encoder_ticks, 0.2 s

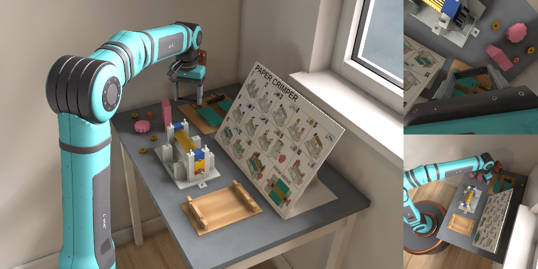R joints -28 9 98 0 73 -2, 664 318 139, 1 0 -100, -50 87 0, 71. Camera -136 -617 903, 54 59 -60, 73 -68 0
1732,2152,3158,2046,2875,2024,71

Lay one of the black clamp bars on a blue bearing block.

1739,2072,3216,2047,2900,1704,61
